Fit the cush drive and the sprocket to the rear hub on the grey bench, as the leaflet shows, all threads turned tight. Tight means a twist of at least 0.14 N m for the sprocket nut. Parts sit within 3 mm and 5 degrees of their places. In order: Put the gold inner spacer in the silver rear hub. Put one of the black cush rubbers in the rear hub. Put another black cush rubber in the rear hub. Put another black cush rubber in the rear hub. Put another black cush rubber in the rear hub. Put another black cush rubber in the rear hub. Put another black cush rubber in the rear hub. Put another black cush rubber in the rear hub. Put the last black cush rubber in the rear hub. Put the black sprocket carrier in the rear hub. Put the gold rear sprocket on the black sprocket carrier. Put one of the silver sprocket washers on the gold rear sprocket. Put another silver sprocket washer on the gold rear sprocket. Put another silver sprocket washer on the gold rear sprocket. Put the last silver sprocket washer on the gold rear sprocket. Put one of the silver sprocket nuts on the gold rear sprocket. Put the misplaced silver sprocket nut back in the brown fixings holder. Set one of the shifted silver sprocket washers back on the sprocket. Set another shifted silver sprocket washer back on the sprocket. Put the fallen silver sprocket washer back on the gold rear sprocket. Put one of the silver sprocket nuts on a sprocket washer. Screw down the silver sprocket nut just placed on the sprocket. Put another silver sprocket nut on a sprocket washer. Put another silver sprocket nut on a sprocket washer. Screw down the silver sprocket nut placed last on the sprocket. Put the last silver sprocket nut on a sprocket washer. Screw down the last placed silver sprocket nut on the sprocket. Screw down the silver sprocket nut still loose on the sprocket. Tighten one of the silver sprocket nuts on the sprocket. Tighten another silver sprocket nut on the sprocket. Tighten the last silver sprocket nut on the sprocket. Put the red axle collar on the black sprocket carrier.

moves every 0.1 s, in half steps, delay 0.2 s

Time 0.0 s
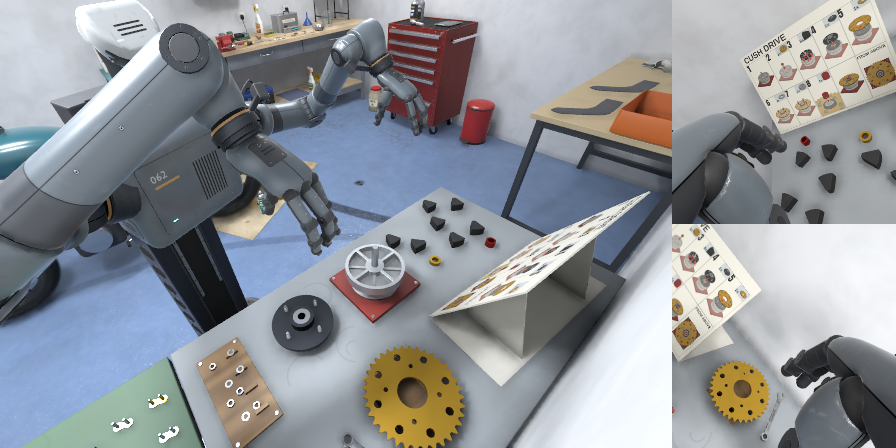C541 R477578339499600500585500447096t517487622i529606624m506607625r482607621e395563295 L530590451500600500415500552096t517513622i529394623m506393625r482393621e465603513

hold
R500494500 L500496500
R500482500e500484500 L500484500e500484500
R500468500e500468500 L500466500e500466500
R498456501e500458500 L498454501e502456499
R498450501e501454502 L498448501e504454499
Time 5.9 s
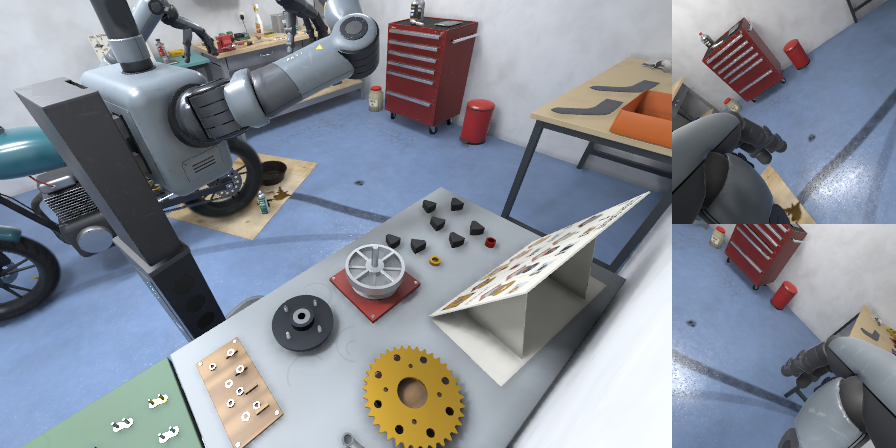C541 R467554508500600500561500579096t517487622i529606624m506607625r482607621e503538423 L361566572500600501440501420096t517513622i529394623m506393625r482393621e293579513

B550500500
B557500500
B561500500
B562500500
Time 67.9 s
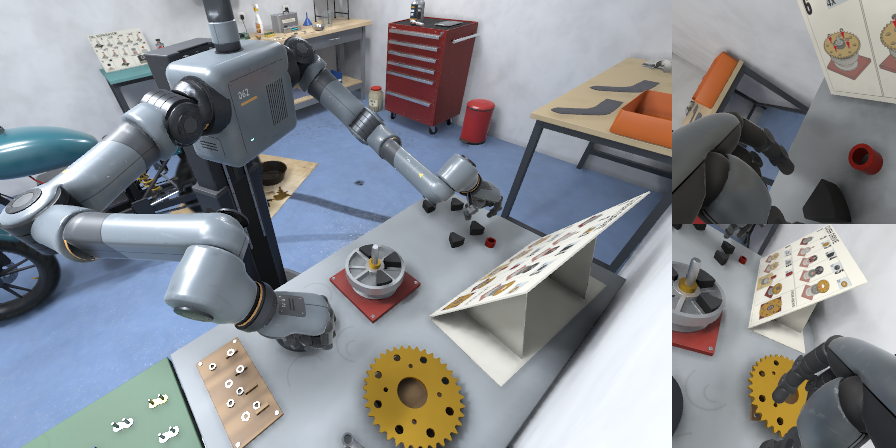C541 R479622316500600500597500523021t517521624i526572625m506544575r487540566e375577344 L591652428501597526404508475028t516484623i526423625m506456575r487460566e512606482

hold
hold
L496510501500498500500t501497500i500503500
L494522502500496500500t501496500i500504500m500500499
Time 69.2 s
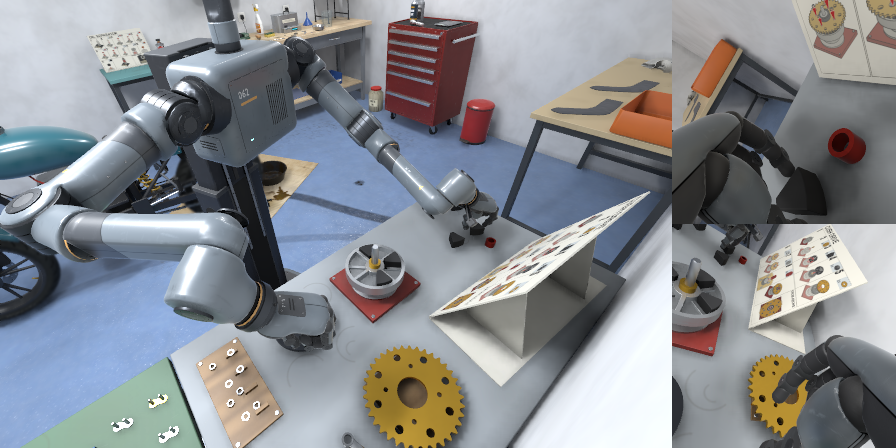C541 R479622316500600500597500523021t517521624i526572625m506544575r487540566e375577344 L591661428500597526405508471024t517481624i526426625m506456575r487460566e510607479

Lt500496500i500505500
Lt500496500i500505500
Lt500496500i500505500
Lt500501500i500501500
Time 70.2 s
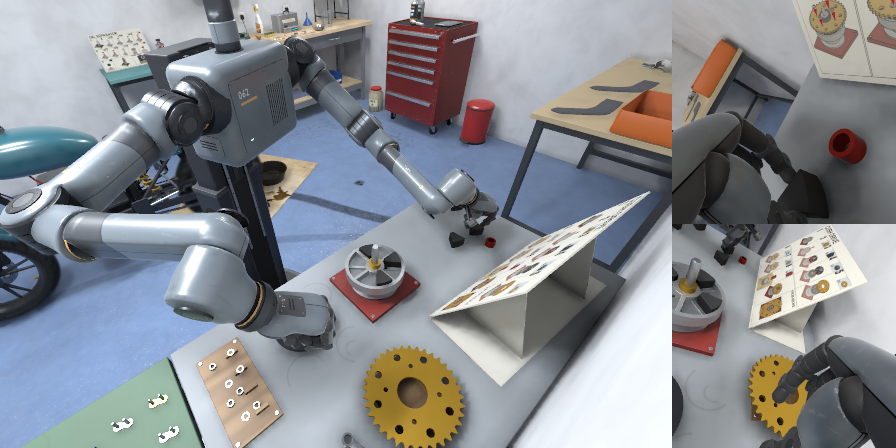C541 R479622316500600500597500523021t517521624i526572625m506544575r487540566e375577344 L591661429500597526405508471014t517475623i525433625m506456573r487460564e510607479

L500496500m500500497r500500497
L496478499500502500500m500500497r500499498
L488456495500504500500t502493499m500500497r500499498e509500520
L466444482500514500500
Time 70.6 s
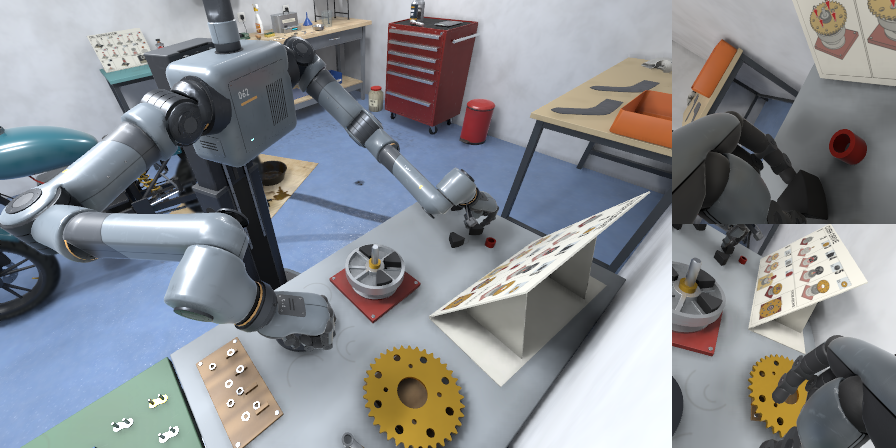C541 R479622316500600500597500523021t517521624i526572625m506544575r487540566e375577344 L591659428501597526404508472013t516474624i525434625m506456569r487460560e510607480

L442444468500524500500m500500498r500499498
L425452460500532500500
L418460456500536500500
L415466452500536500500
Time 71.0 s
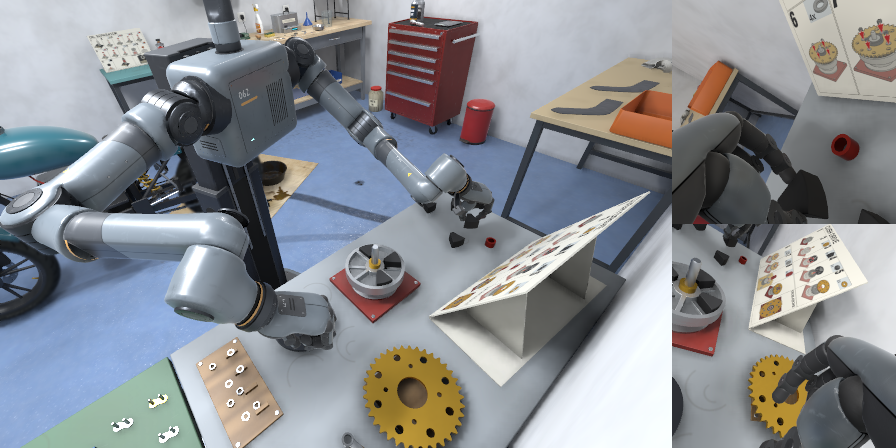C541 R479622316500600500597500523021t517521624i526572625m506544575r487540566e375577344 L582648423505597525402509484013t516474624i525434625m506456566r487458558e511609485

L417468454500536500500
L417466454501536502500e494508508
L417466454501536502500e496502501
L417466454500536500500e495504497
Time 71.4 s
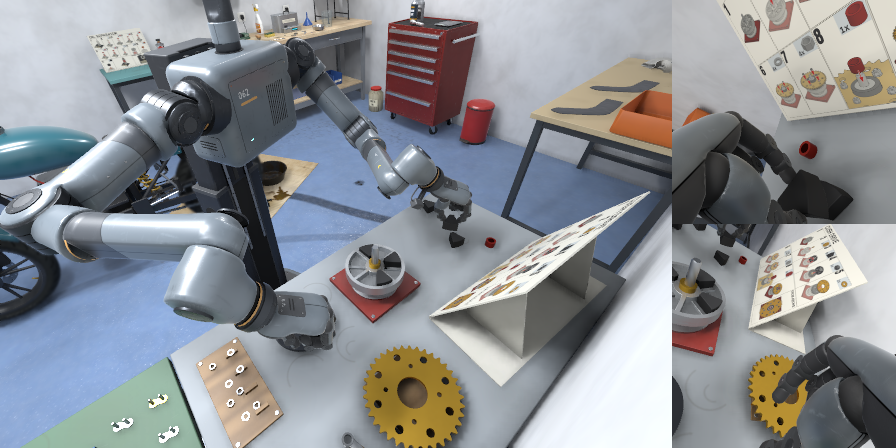C541 R479622316500600500597500523021t517521624i526572625m506544575r487540566e375577344 L564641413512597523401509512013t516474624i525434625m506456566r487458558e507614489

L418466456500536500500e494504493
L415466454500536500500e494502487
L417466454500536500500
L420466455500536500500
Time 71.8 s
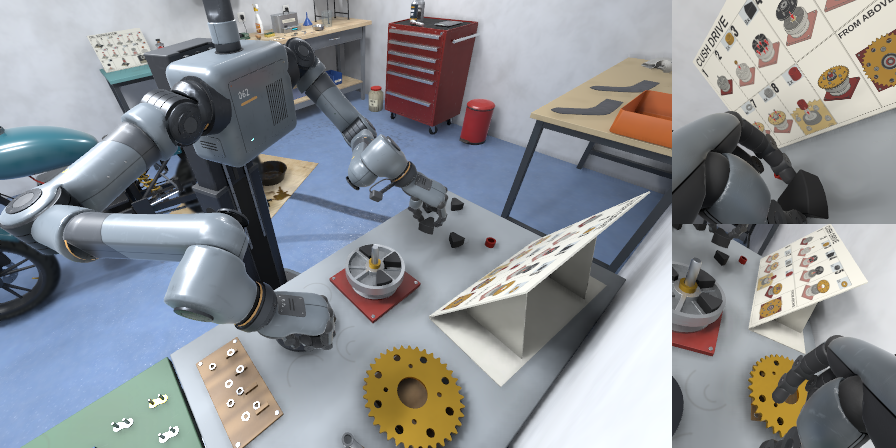C541 R479622316500600500597500523021t517521624i526572625m506544575r487540566e375577344 L544632401519596519410510542013t516474624i525434625m506456566r487458558e506615489

L420466455501536502500e500492477
L417466454501536502500e515476477
L417468454500536500500e521470476
L415472454500536500500e524464475
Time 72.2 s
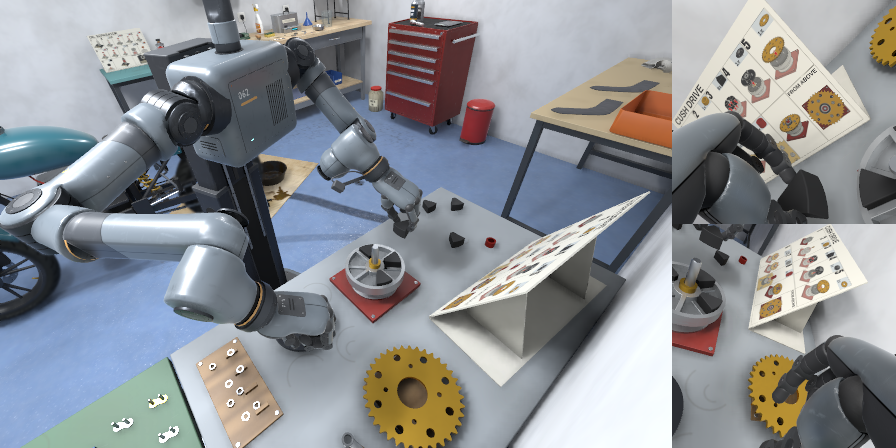C541 R479622316500600500597500523021t517521624i526572625m506544575r487540566e375577344 L528626392523596514423509563013t516474624i525434625m506456566r487458558e505614485

L416476456498536501500e528458472
L420494457498534501500e521462476
L428520461501530502500e503484481
L452552473501520502500
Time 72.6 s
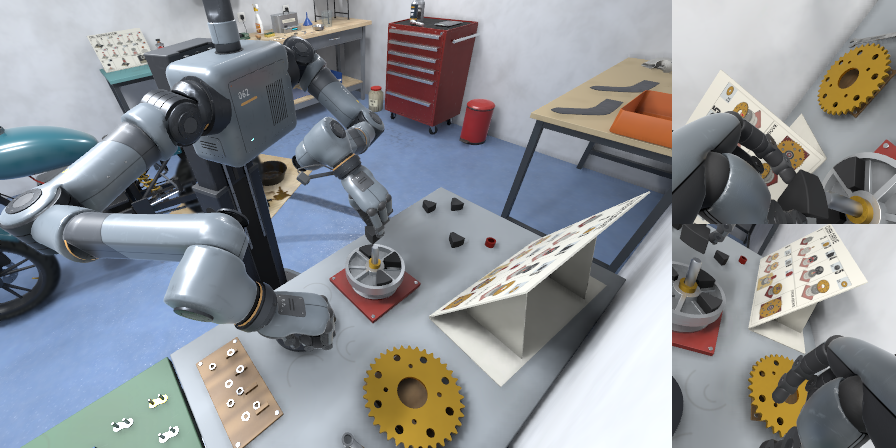C541 R479622316500600500597500523021t517521624i526572625m506544575r487540566e375577344 L508621380527596506445510583013t516474624i525434625m506456566r487458558e512604478

L480578489499510502500
L496574499
L501554502
L501528502
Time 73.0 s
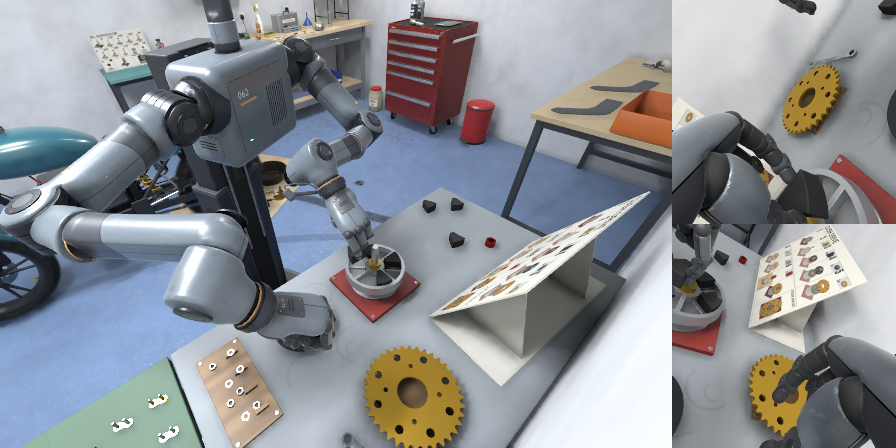C541 R478622315500600500597500523021t517521624i526572625m506544575r487540566e375577344 L502633376526596504453509588013t516474624i525434625m506456566r487458558e510606478

hold
hold
hold
hold
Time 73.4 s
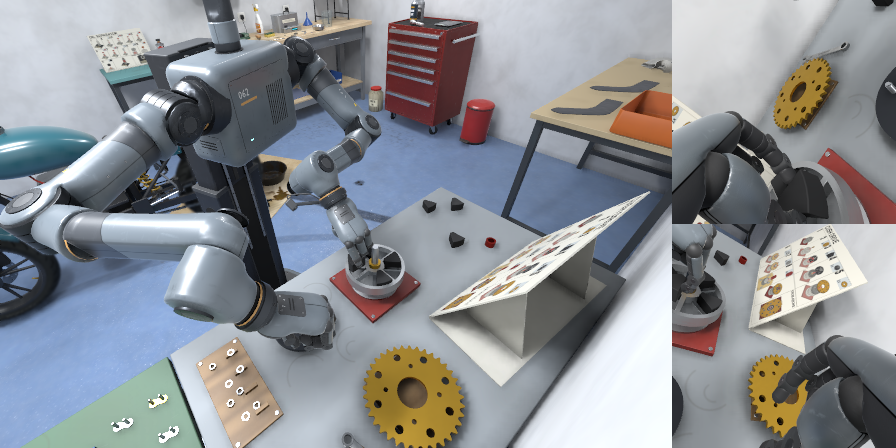C541 R479622316500600500597500523021t517521624i526572625m506544575r487540566e375577344 L502638376526596504453510588013t516474624i525434625m506456566r487458558e509609480

hold
hold
L502498499
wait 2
L501500502
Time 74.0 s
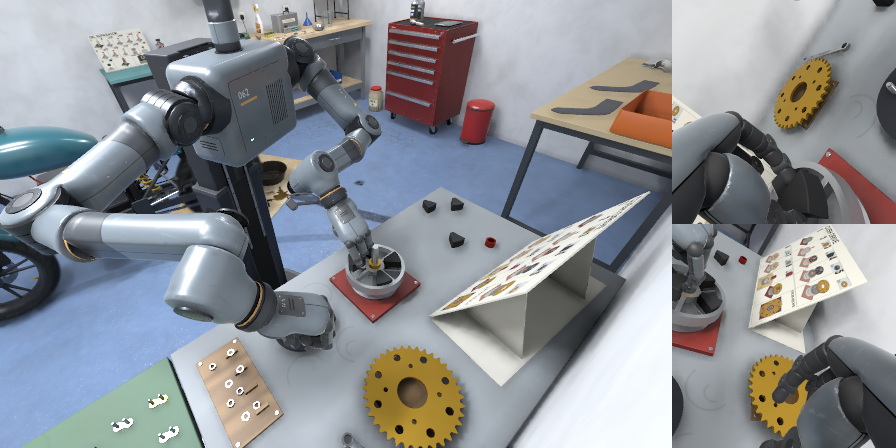C541 R479622316500600500597500523021t517521624i526572625m506544575r487540566e375577344 L502638376526596504453510588013t516474624i525434625m506456566r487458558e509609480

hold
L501504502502498499500
L502512501504494501500
L502516501
L501518502
L500516500500498500500
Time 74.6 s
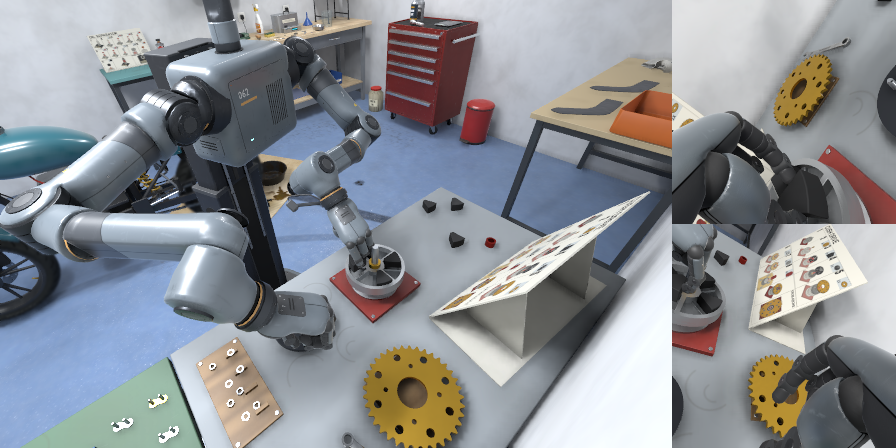C541 R479622316500600500597500523021t517521624i526572625m506544575r487540566e375577344 L503639377526596506451508587013t516474624i525434625m506456566r487458558e508609480

L500514500
L498514501
L498514501
L501514502
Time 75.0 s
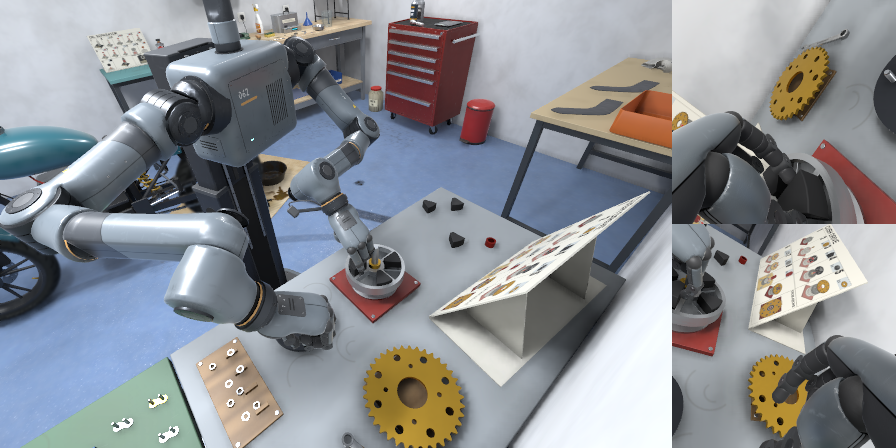C541 R479622316500600500597500523021t517521624i526572625m506544575r487540566e375577344 L503643377526596506450508586013t516474624i525434625m506456566r487458558e507610480

L502514501e505498503
L504512501
hold
hold
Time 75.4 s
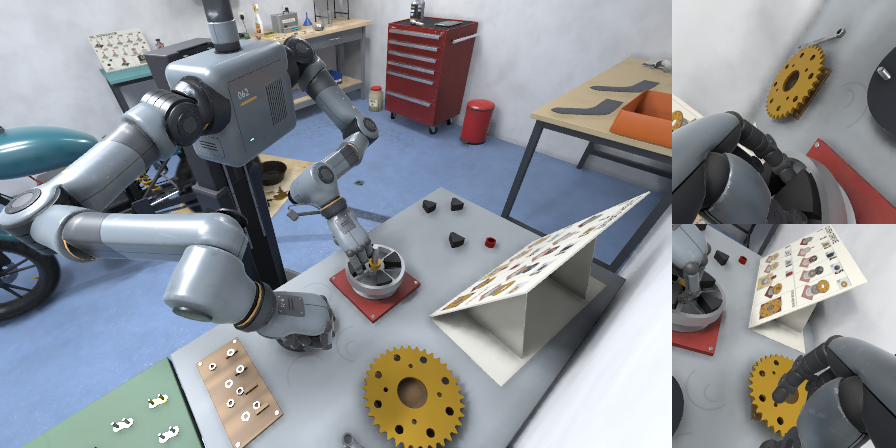C541 R478622316500600500597500523021t517521624i526572625m506544575r487540566e375577344 L502646377526596506450508586012t517473624i525434625m506456566r487458558e507610480

hold
Lt501497499i500503499
Lt501500500i500501500
Lt500501500i500499500
Lt500502500i500498500
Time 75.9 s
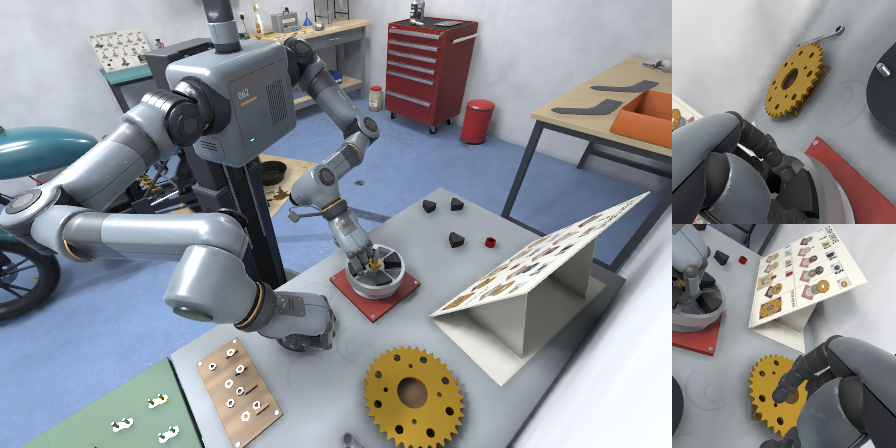C541 R478622316500600500597500523021t517521624i526572625m506544575r487540566e375577344 L502646377526596506450508586012t517473624i525434625m506456566r487458558e507610480

Lt500502500i500497500
Lt500503500i500497500
Lt500505500i501494500m500500503r500501503
Lm500500506r500501505
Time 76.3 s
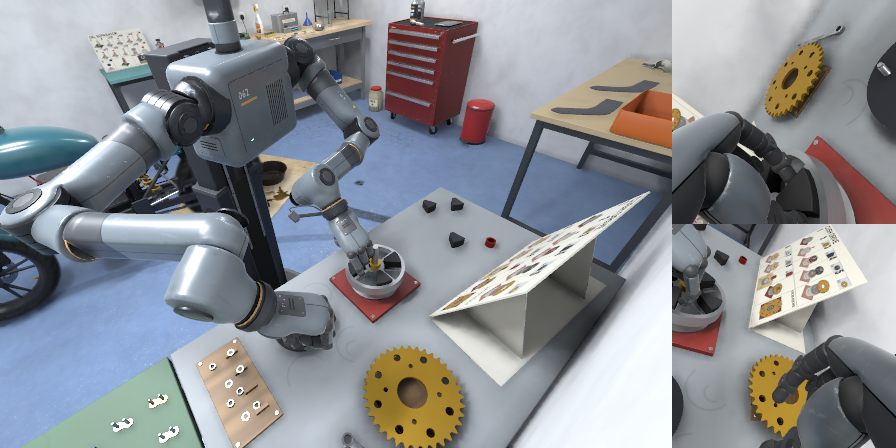C541 R479622316500600500597500523021t517521624i526572625m506544575r487540566e375577344 L503646377526596506450508586015t517476624i525432625m506456566r487458558e507610480

Li500497500m500500506r500502506
L498500501m500500506r500501506
hold
hold
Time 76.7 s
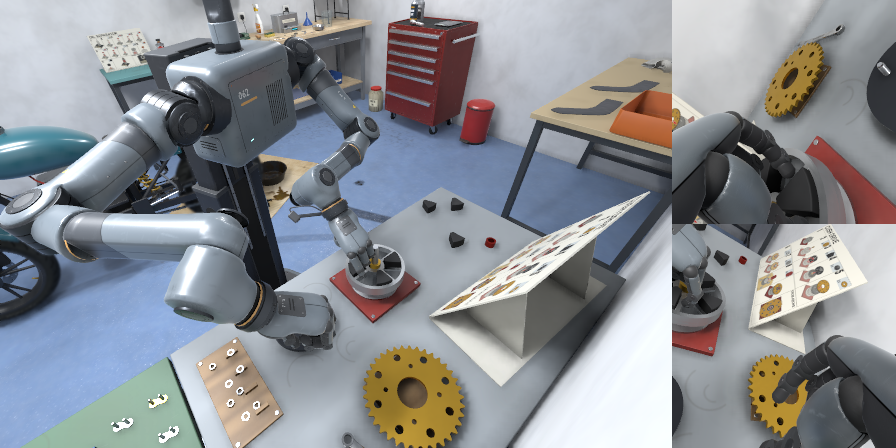C541 R479622316500600500597500523021t517521624i526572625m506544575r487540566e375577344 L503646377526596506450508586022t517480624i526427625m506456571r487459562e507610480

Lm500500501
Lr500500501
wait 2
L500492500500502500500
L500482500500504500500
L501478502
